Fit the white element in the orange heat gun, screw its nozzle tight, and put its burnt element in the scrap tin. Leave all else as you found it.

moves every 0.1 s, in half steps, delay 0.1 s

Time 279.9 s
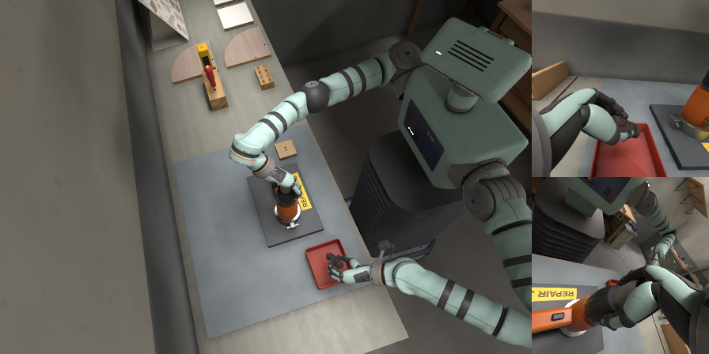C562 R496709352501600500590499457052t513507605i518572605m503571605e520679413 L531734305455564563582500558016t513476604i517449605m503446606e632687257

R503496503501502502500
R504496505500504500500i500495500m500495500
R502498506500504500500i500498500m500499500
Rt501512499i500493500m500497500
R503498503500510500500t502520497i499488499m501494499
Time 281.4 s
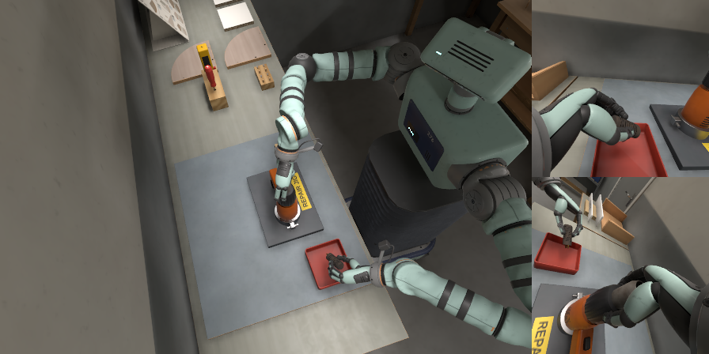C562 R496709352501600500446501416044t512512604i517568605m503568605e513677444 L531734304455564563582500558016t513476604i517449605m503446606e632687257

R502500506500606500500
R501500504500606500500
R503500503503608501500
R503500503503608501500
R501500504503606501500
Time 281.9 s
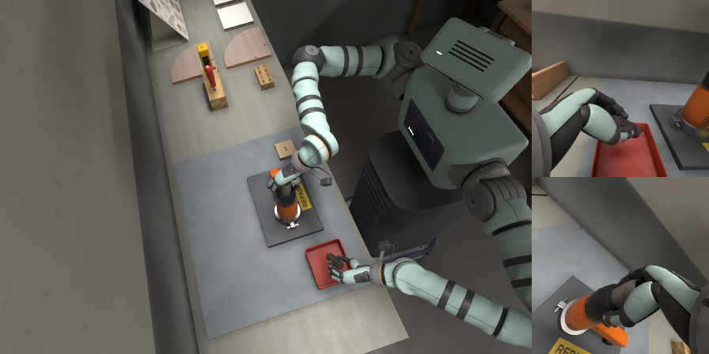C562 R497710352501600499400501501044t513512604i518569605m503568605e519658425 L531734305455564563581500558016t513476604i517449605m503446606e632687257

R502498506503600501500
R501498504501562502500
R501498504 Lt498491498
hold
hold
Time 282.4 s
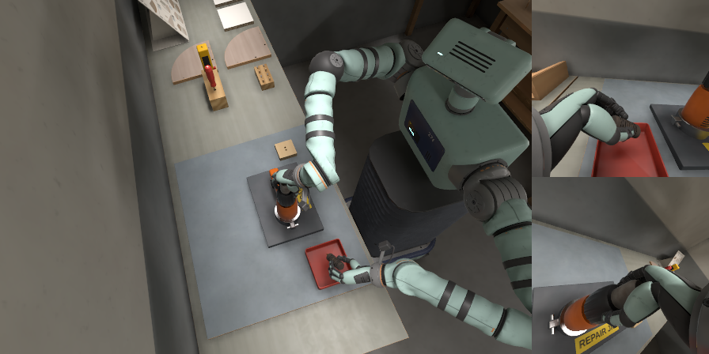C562 R496710352499600499417500556044t514511604i518568605m503567605e527652412 L531734304455564563582500558016t513476604i517449605m503446606e632687257

Rt500517498i500488499m501494499
R501498504502498499500t500506500i500496500m500498500
Rt500499500i500501500m500501500
R503498503500496500500i500501500m500502500
R503498503500496500500t500499500i500502500m500502500
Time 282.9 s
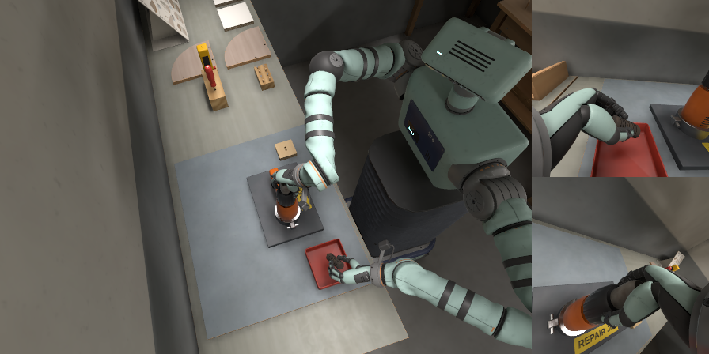C562 R496710352500600500416500555047t514509605i518569605m503568605e527652413 L531734305455564563582500558016t512476604i517449605m503446606e632687257

R501498504500490500500t500498500i500502500m500502500
R501498504500454500500t500497500i499503500m500503500e469526540
R503498503499414498500m500502500
R501496504499398498500i500501500
R499496504498396501500t499499500i500499500
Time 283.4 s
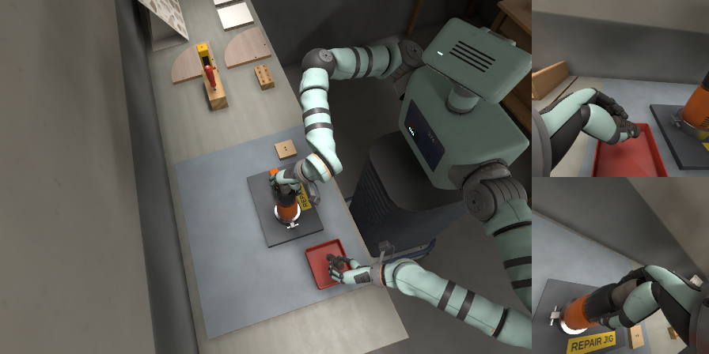C562 R497710352501600500401501512053t514506605i517573605m503571605e518660427 L531734304455564563582500558016t512476604i517449605m503446606e632687257

R501496502498396501500t499500500
R503498501498394501500
R501498502498394501500
R501496502500396500500t500501500m501500500
R501496504499396498500
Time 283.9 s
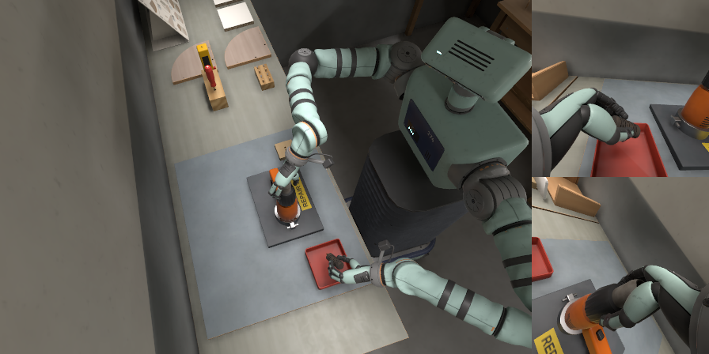C562 R497710352500600501437500422053t513506605i517572605m503571605e513679445 L531734304455564563582500558016t512476604i517449605m503446606e632687257

R501498502499396498500
R501498502498396501500
R501498502498394501500
R503498501500394500500
R503496501500394500500
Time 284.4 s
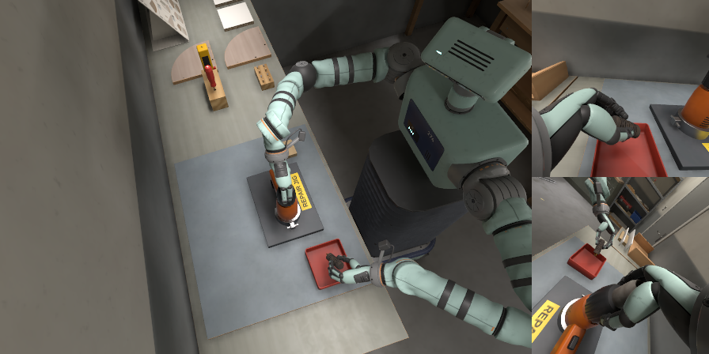C562 R496710352501600501532501405052t513507605i517572605m504572605e514686435 L531734305455564563581500558016t512476604i517449605m503446606e632687257

R503496503498396501500
R503496503498402501500
R503496503501440502500
R503496503501480504500
hold
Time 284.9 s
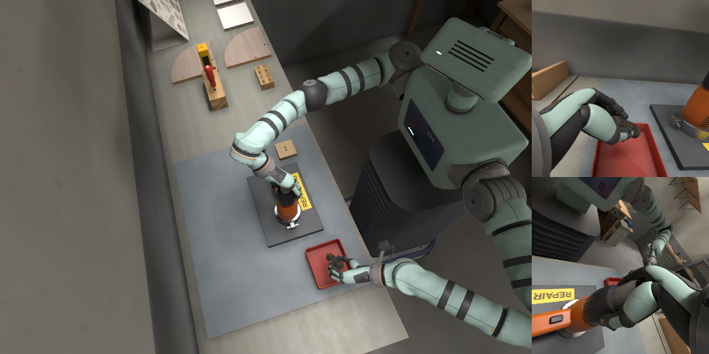C562 R496710352501600500589499455052t513507605i517572605m504572605e519680414 L531734304455564563581500558016t512476604i517449605m503446606e632687257

hold
hold
Lt500491497
Rt499505500i500495500m500495500
R503496503500502500500
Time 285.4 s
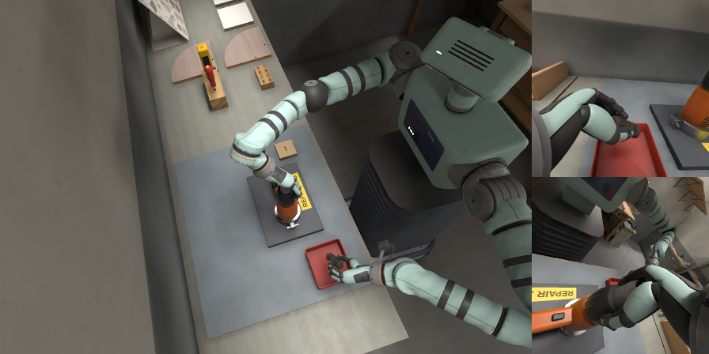C562 R496710352500600500589500455052t513507605i517572605m504571605e519680414 L531734304455564563582500558016t513476604i517449605m503446606e632687257

R504496505500504500500i500499500m500495500
R504498505500504500500t500503500i500498500m500499500
Rt501512499i500492499m500497499
R501496504500502500500t502520497i500487499m500494499
R501496504500528500500t502522496i500486498m500492498
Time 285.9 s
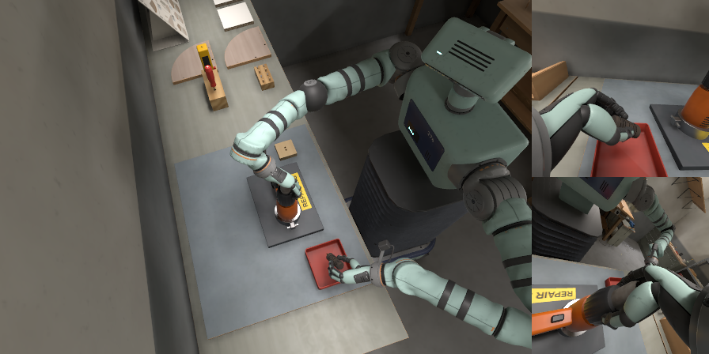C562 R496710352500600500588500453046t512510605i518569605m504568605e519680415 L531734305455564563582500558016t513476604i517449605m503446606e632687257

R503498503500570500500t502523496i499484498m500491498
R502498506500596500500
R502498506500604500500
R501498504500604500500t503522496
R501498504498604501500e492496564
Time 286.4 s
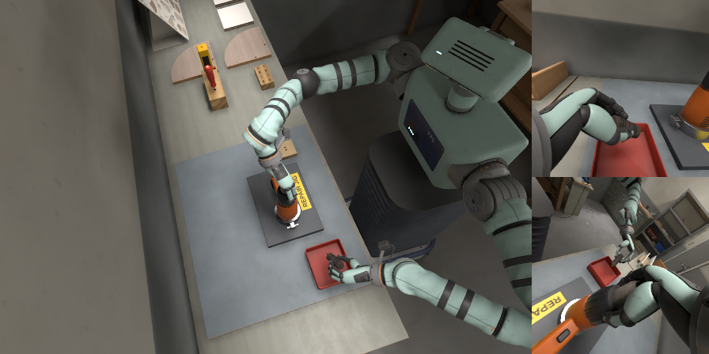C562 R497710352500600501532501405044t512511605i518568605m503568605e513686439 L531734305455564563582500558016t513476604i517449605m503446606e632687257

R501498504498606501500
R501498504500606500500
R502500506500604500500
R502500506500604500500
R502500506500606500500
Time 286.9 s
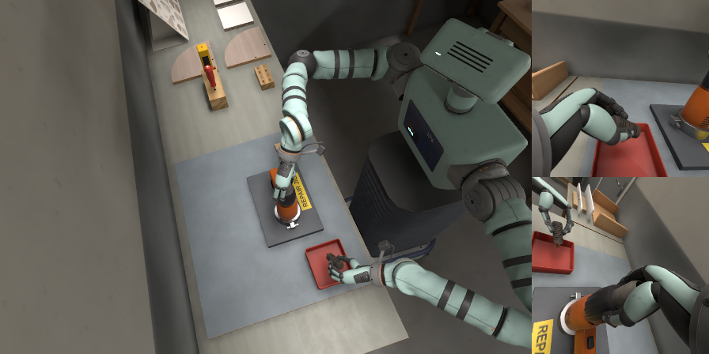C562 R497710352501600500437501422044t513512605i518569605m503568605e513673443 L531734304455564563582500558016t513476604i517449605m503446606e632687257

R502500506500606500500
R502500506503606501500
R504500505503606501500
R504500505503606501500t499522496
R502500506503606501500
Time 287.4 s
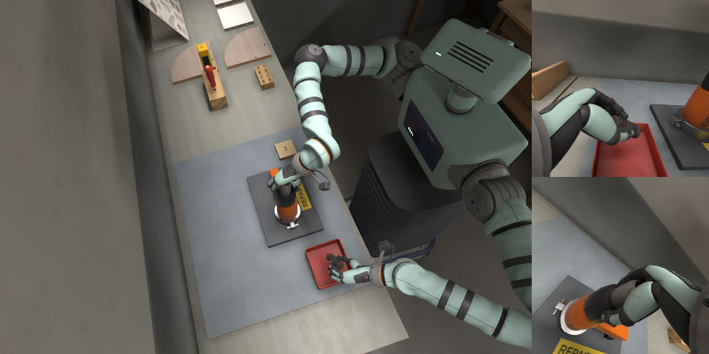C562 R496710352500600499402501522044t515511605i518569605m503568605e521655422 L531734304455564563581500558016t513476604i517449605m503446606e632687257

R502498506501582502500
R502498506501540502500
R502498506
hold
hold
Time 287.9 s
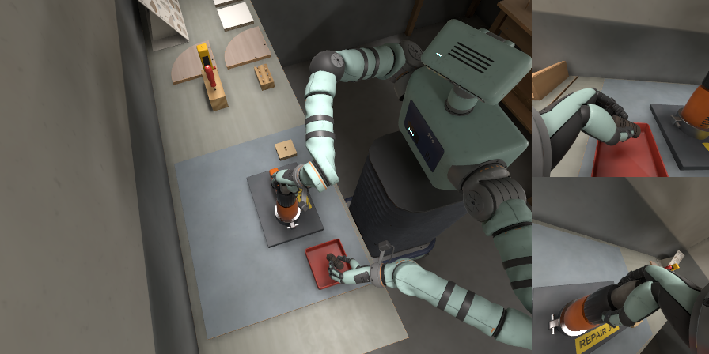C562 R496710352499600499417500556044t514511605i518568605m503568605e527651412 L531734304455564563582500558016t513476604i517449605m503446606e632687257

Rt499512498i500492499m500496499
R504498505502498499500t500501500i500501500m500501500
R504498505502496499500t500499500
R502498506500496500500t500499500i500501500m500501500
R501498504500496500500t499498500i500502500m500502500
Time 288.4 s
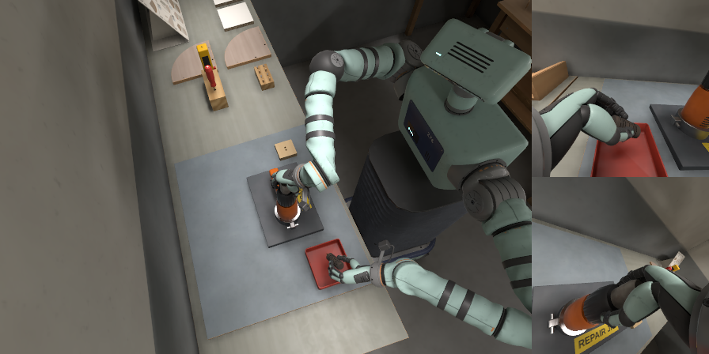C562 R497710352500600500416500554048t515509605i518570605m503569605e527651413 L531734305455564563582500558016t513476604i517449605m503446606e632687257

R501498504500490500500t499498500m500503500e491512510
R501498502500454500500i500502500m500502500e469526540
R501498502500416500500i499500500
R502496506499400498500
R502498506499398498500t499500500
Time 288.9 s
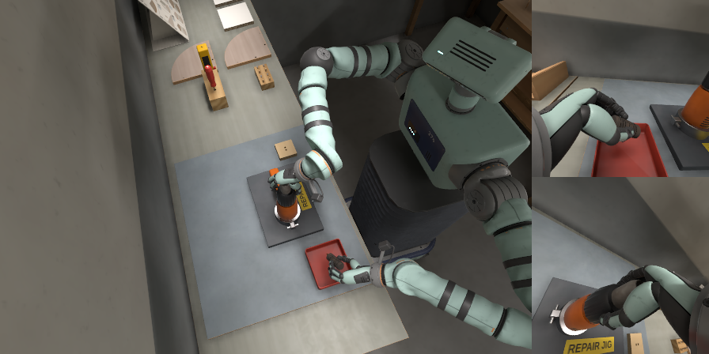C562 R497710352501600500400501502052t514507605i518572605m503571605e519659427 L531734305455564563582500558016t513476604i517449605m503446606e632687257

R501498502498398501500
R503498501498398501500
R503496501497398499500
R501496502497396499500
R501498504500396500500
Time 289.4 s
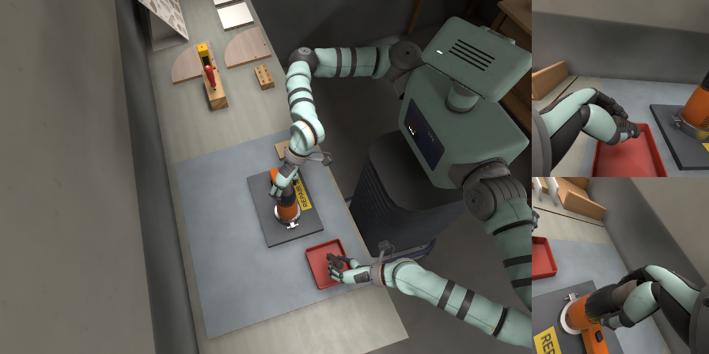C562 R497710352500600500443501418052t513507605i517572605m503572605e513677445 L531734304455564563582500558016t513476604i517449605m503446606e632687257

R501498502500398500500
R501496502497398499500e499548473
R503498501497398499500
R501498502500396500500
R501494502500396500500
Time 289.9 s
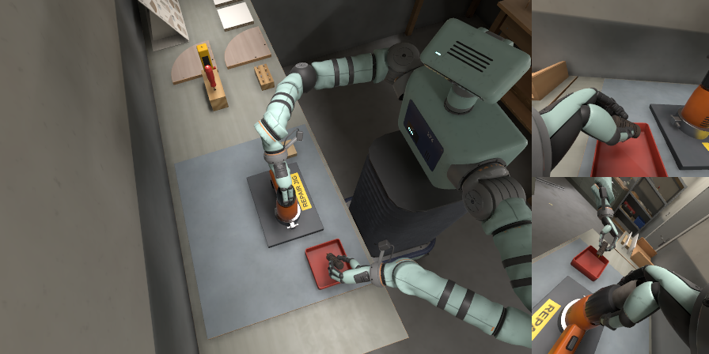C562 R496710352501600501537500407052t513507605i517572605m503572605e513687436 L531734305455564563582500558016t513476604i517449605m503446606e632687257

R505496502498398501500
R505498502499406503500
R503498503499442503500
R503496503501480502500t499500500
hold
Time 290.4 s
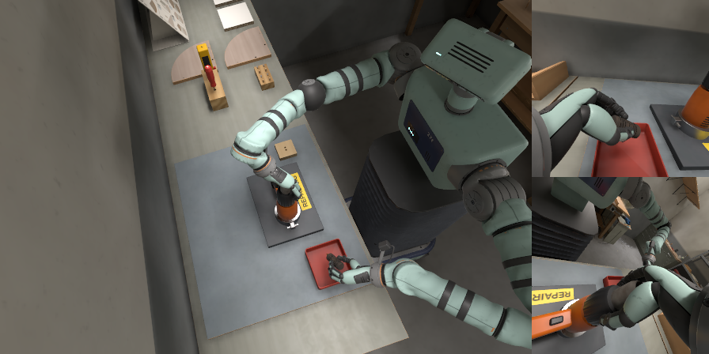C562 R497710352501600500586499450052t513507605i517572605m503572605e518681417 L531734304455564563582500558016t513476604i517449605m503446606e632687257

hold
Rt500502500i500498500m500497501
R503496503500502500500t500504500i500496500m500495501
R503498503500504500500t500504500i500496500m500495500
R501498504500504500500t500499500i500495500m500494500
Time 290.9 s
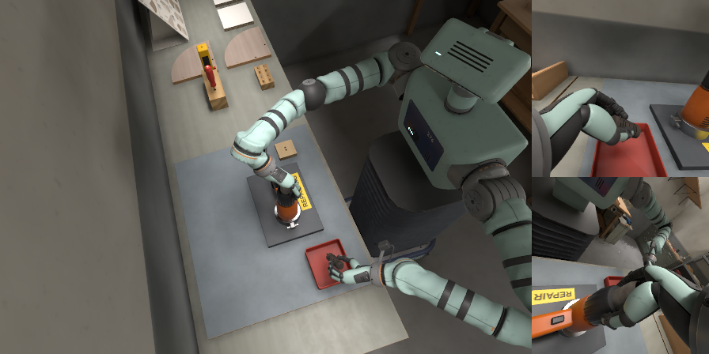C562 R497710352501600500585500448047t513508605i517569606m503568606e518682417 L531734304455564563582500558016t513476604i517449605m503446606e632687257

R501496504500504500500t500504500i500498500m500498500
R501498504500510500500t501513499i500493499m500496499
R501498504501546502500t501522497i500488499m500494498
R501498504501584502500t502523496i500487498m500493498
R502498506500600500500t501524496i499486498m500491498
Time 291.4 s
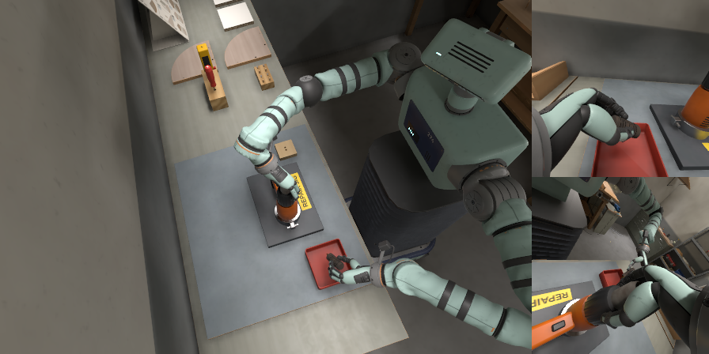C562 R497710352500600501563501422044t513510605i518568605m503568605e515685429 L531734304455564563582500558016t513476604i517449605m503446606e632687257

R501498504499604498500m500490498
R501498504498604501500t502522496i499485498
R501498504498604501500
R501500504500604500500
R501500504500602500500
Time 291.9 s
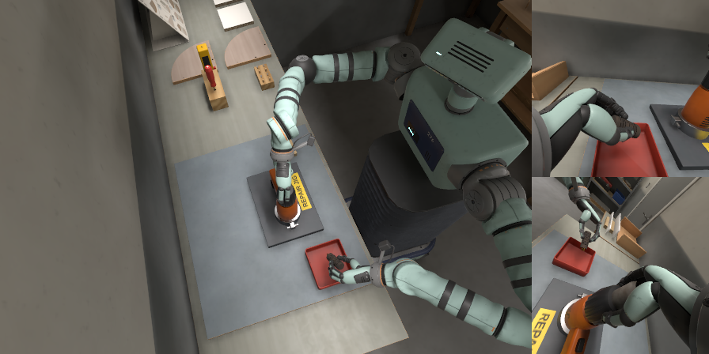C562 R497710352500600501469501405044t512511605i518568605m503568605e513680445 L531734304455564563582500558016t513476604i517449605m503446606e632687257

R502500506500602500500e504448482
R502500506500604500500
R502500506500606500500
R502500506500604500500
R502500506503604501500
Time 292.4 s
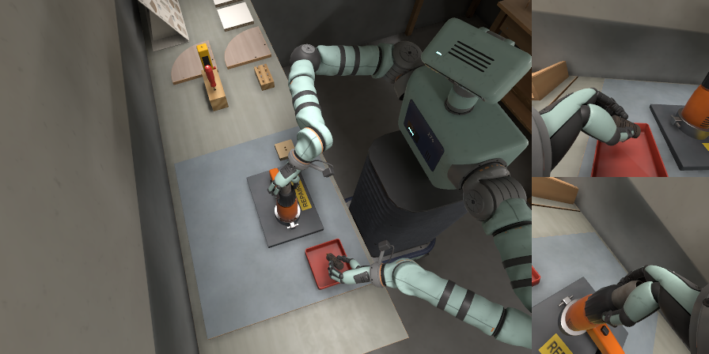C562 R496710352501600499404501473044t514511605i518568606m503568605e516664434 L531734304455564563581500558016t513476604i517449605m503446606e632687257

R502500506503604501500
R502500506503604501500
R502500506503598501500
R504498505501560502500
R504498505500520500500
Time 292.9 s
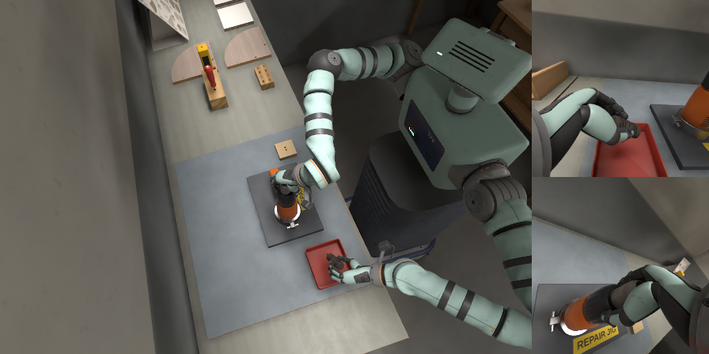C562 R496710352499600499416500555044t515511605i518568606m503567605e527651412 L531734304455564563581500558016t513476604i517449605m503446606e632687257

R503498508500504500500
Rt499522495m501490498
hold
Rt498517497i499489498m501493498
Rt499506500i500496500m500498500
R504498505500498500500t500499500i500501500m499500500
R503498503500496500500t500499500i500501500m499501500
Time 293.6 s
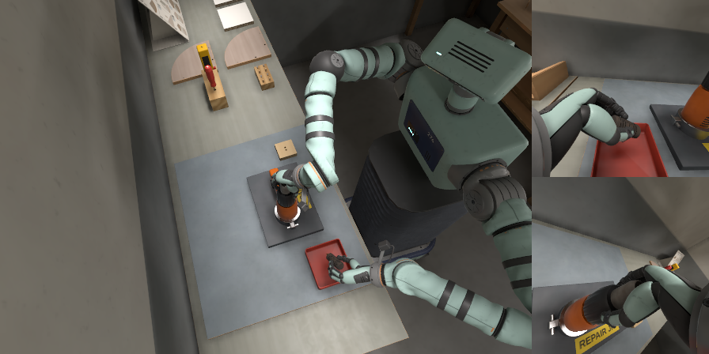C562 R496710352499600499417500556046t515509605i518568606m503567606e527651412 L531734304455564563582500558016t513476604i517449605m503446606e632687257

R503500503500496500500t500499500i500502500m500502500
R503498503500496500500t500498500i500502500m500503500
R501496504500490500500t500497500i500503500m500503500
R501498504499452498500
R501500504499412498500t499499500i500501500e451544578 Le498504501
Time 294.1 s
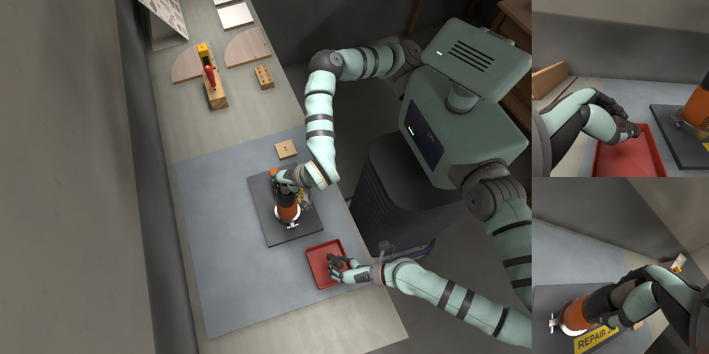C562 R497711352500600499411500546052t516506605i518572606m503571606e524653417 L531734304455564563582500558016t513476604i517449605m503446606e632687257

R501496504500396500500t498501500
R501496504500392500500i499499500
R501498504498392501500t498501500
R501498502497394499500
R503498501499392498500
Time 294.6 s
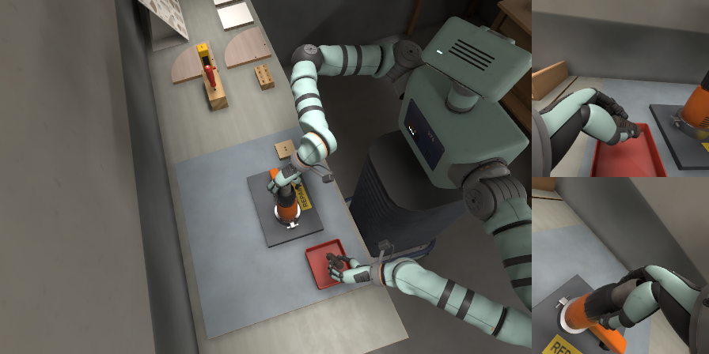C562 R497711352500600500413500451053t513507605i518572606m503571605e514670441 L531734305455564563582500558016t513476604i517449605m503446606e632687257

R501496502498392501500
R501496502497392499500m501500500
R501496504497394499500
R501498502498392501500
R501498502500392500500
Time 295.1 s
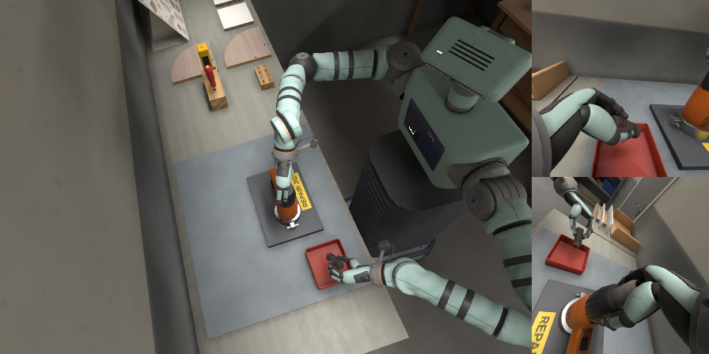C562 R496710352501600501497501400052t513507605i517572606m504572606e513685442 L531734305455564563581500558016t513476604i517449605m503446606e632687257

R503496501500392500500
R503496501498392501500
R503496503498392501500
R503496503499400503500e546466370
R505496502501440502500
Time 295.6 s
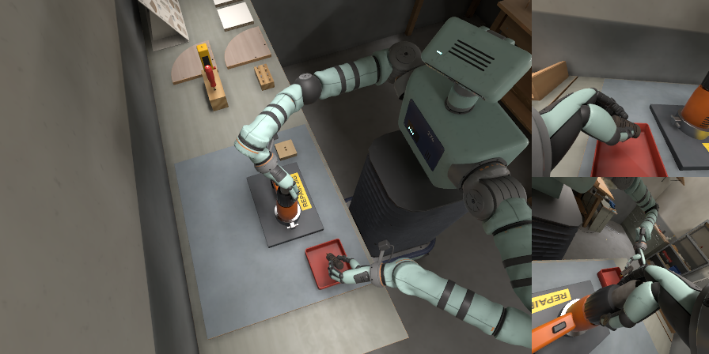C562 R496710352501600500585499447052t513507605i517572606m504572606e519681414 L531734305455564563581500558016t513476604i517449605m503446606e632687257

R505498502503480501500
hold
hold
hold
hold
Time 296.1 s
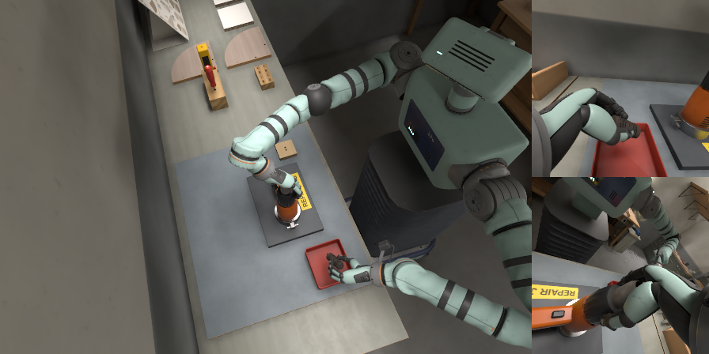C562 R496710352501600500593499462052t513507605i517572606m504572606e522679410 L531734305455564563582500558016t513476604i517449605m503446606e632687257

R505498502501502502500t500505500i500496500m500495500
hold
R502498506500502500500i500496500m500495500
R502496506500504500500t499500500i501500500m500499500
R504496505500504500500t500510499i500493499m500496499
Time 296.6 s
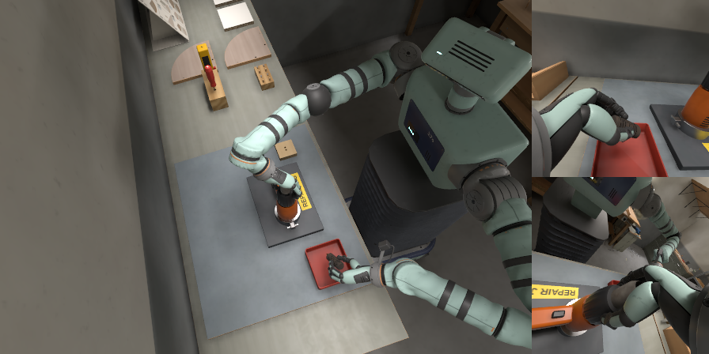C562 R496710352500600501592500461047t513509605i517569606m504568606e521680411 L531734304455564563582500558016t513476604i517449605m503446606e632687257

R504498505500510500500t502520497i500487498m500493498
R501498504500546500500t503528494i499482497m500490497
R501496504500586500500
R502496506498602501500t503528494i499481497m500489498
R502498506498604501500
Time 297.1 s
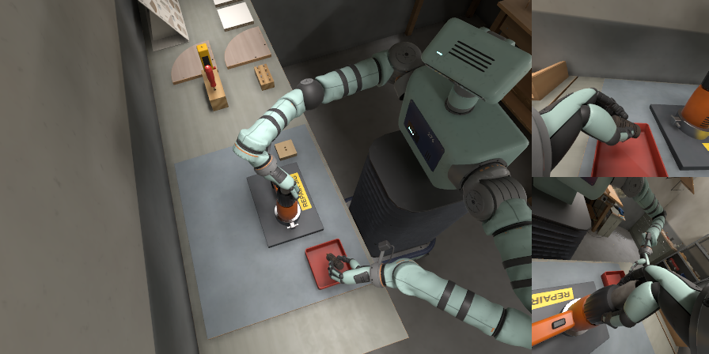C562 R496711352500600502565501424044t512511604i518568605m503567605e515687429 L531734305455564563582500558016t513476604i517449605m503446606e632687257

R504498505498606501500i499481496
R503498503500606500500
R501498504499604498500e496478544
R502498506498604501500
R504498505500604500500
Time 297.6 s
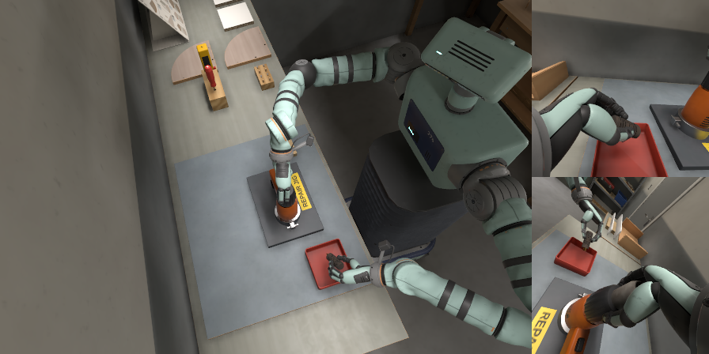C562 R496711352501600501471501404044t512511605i517568605m503567605e513683445 L531734304455564563582500558016t513476604i517449605m503446606e632687257

R504498505500606500500
R504500505500606500500
R504500505500606500500
R502498506503606501500
R502498506503606501500t506527494i499480496
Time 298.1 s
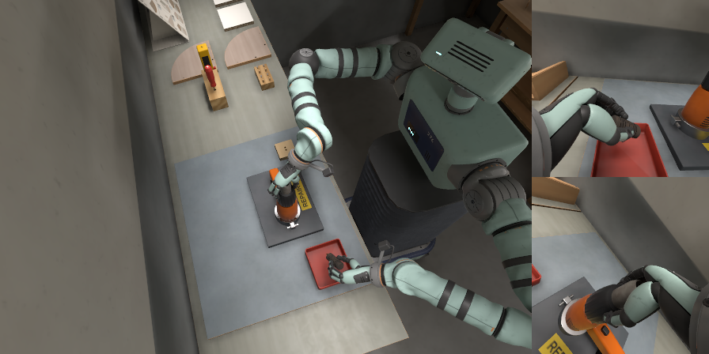C562 R497711352501600499404501473043t510512604i518568605m504568605e516665432 L531734304455564563581500558016t513476604i517449605m503446606e632687257

R502500506503606501500
R503498508503602501500t512527494m500487497
R503496508501566502500t519526494i496480496
hold
Rt522526494i496480496m500492498
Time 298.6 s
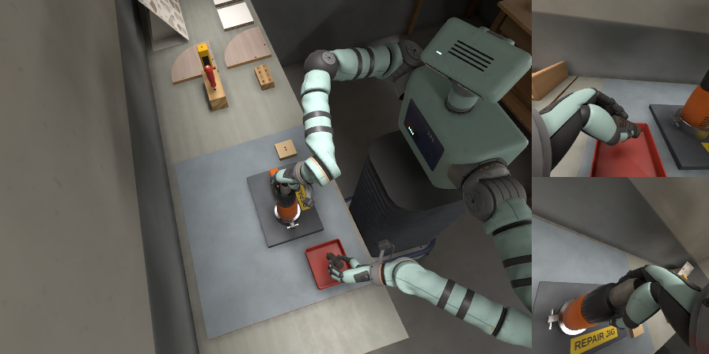C562 R497711353500600499412500547038t501514603i520567605m504564605e524654416 L531734305455564563582500558016t513476604i517449605m503446606e632687257

R500496494
Rt522526493
Rt513520496i499485497m500496499
R499496492500504500500t506507500i500495500m500499500
R499496492500506500500t500499500i501500500m500501500
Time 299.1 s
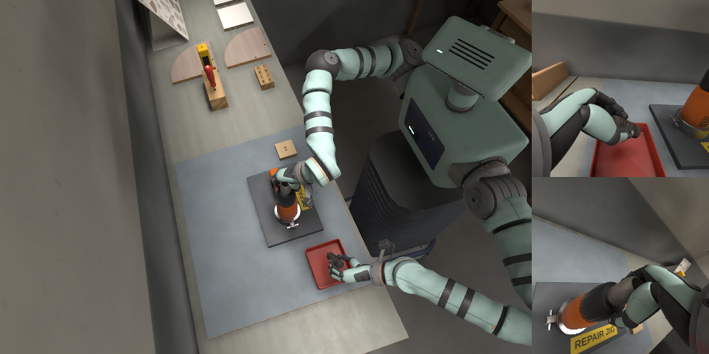C562 R497711353500600499412500548038t502515603i517567605m503563605e524654415 L531734305455564563582500558016t513476604i517449605m503446606e632687257

Ri501501500
R501496496500504500500t502498500i500501500m501501500 Lt499491498
R501496497500504500500t502498500i500501500m501501500
R502492499t504494500i500504500m501504500
R502476499501494502500t508488501i501511500m501510500
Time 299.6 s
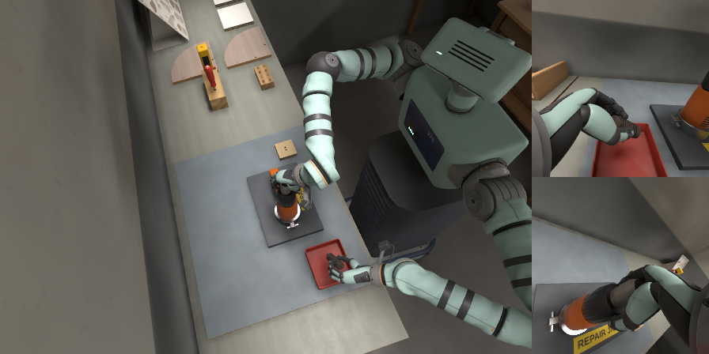C562 R497711352500600499414500551047t503510603i517571605m503568605e525654414 L531734304455564563581500558016t513476604i517449605m503446606e632687257

R501454502501486502500t508488501i501513500m501514499e498492511
R502434506500478500500t506493501i500506500m500509500
R503424509498474501500i500499500m500503500
R502428525494474506500t502501500i500496500
R502440542488478515500m500499500 L501500502
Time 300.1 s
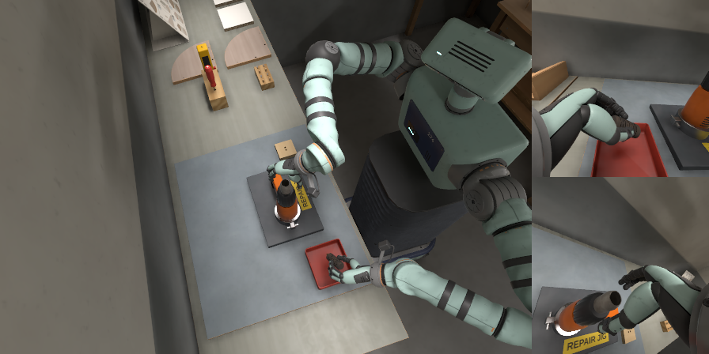C562 R497693355496600496405497530067t512500604i518579606m504580605e524648423 L531734304455564563582500558016t513476604i517449605m503446606e632687257

R502462556484486520500 L502512499
R504478566480492522500e484500594 L503524497
R503484571478494522500e486510596 L503538497e510556505
R503484571479494524500 L501550497e512576511
R503486571479494524500 L502552499e511576515
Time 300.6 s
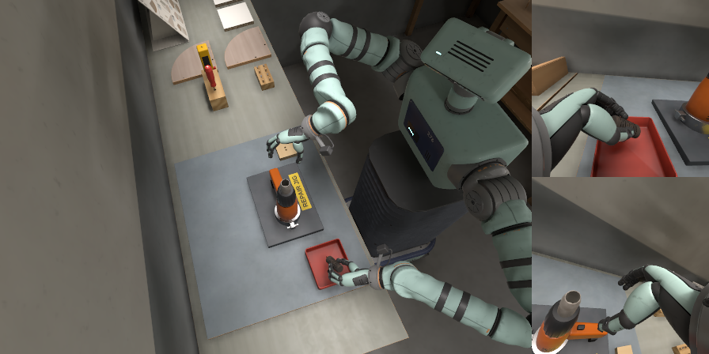C562 R496687372474593475405480524066t512500604i518578606m504579605e521647449 L531745303456564563582500558016t513476604i517449605m503446606e634698258

R503486571477494525500 L503550501e510568516
R503488571479494524500 L503536501e505548513
R502488569480494522500 L501520502e503528508
R502490554483496518500 L501510502e500518506
R502492537487498513500 L501506504e504516505
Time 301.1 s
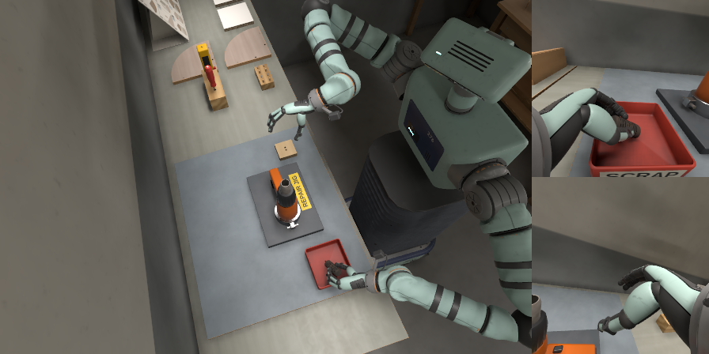C562 R497684388459581458409466524066t512500604i518578606m504579605e525653474 L531753303455564563582500558016t513476604i517449605m503446606e636710261

R502494518
R502498506
L502498499
hold
hold
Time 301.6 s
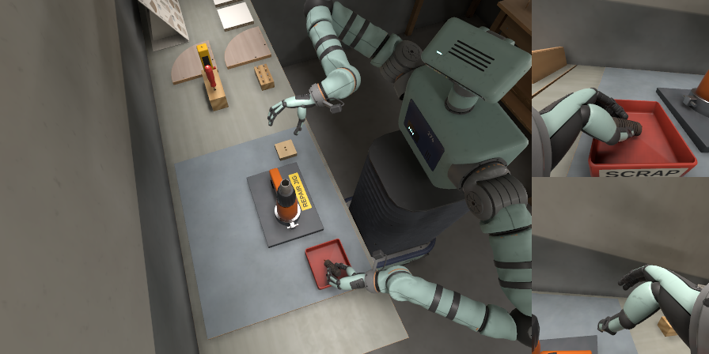C562 R497684390457579456410465525066t512500604i518578606m504579605e526654477 L531754303455564563582500558016t513476604i517449605m503446606e637711261

hold
hold
R500498500
hold
hold
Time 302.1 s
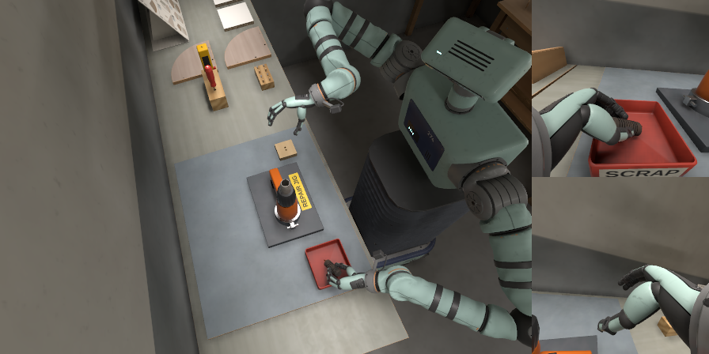C562 R496684390457579456410465525066t512500604i518578606m504579605e526654477 L531753303455564563582500558016t513476604i517449605m503446606e637711261

hold
Lt499493498m500506497
L501496502500498500500t500498500m500502499e504514505
Lt500501500i500499500m500499500e504516507
Lt500501500i500498500m500499500
L503498501t500502500i500497500m500498500e501510504
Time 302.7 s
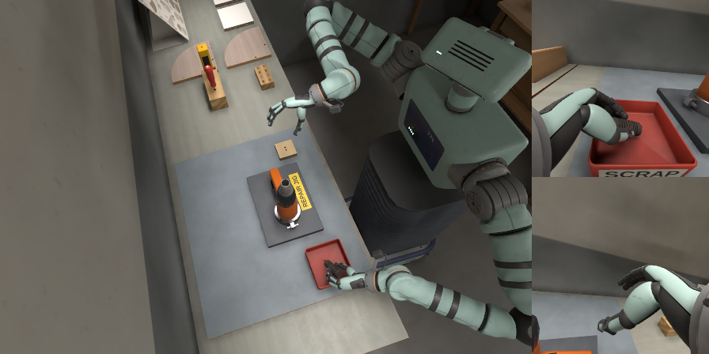C562 R496684390457579456410465525066t512500604i518578606m504579605e526654477 L531753303455564562581500559018t513477604i517449605m503445606e637713262

L503496501t500502500i500497500m500498500e504514505
L501480502t500506500i500493501m500493500e503504501
L501462502500502500500t500511500i500487501m500489500e501492497
L501446502t500514500i500484500m500486499e500482494
L503432501t500510500i500488500e498468488
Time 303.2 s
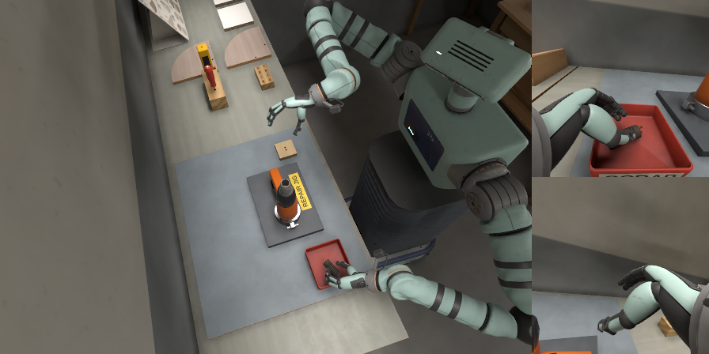C562 R496684390457579456410465525066t512500604i518578606m504579605e526654477 L531748303456564563581500558036t513485605i517438605m503436606e639712262

L503416501e494446481
L501410502e491434480
L501424504e491442486
L501448504
L501472502
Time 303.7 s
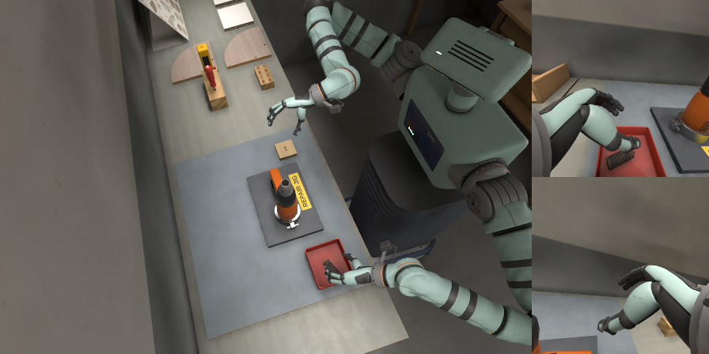C562 R496684390457579456410465525066t512500604i518578606m504579605e526654477 L531728303456564563581500558052t513493604i517429605m503428605e637698258

hold
L503496501
hold
hold
hold
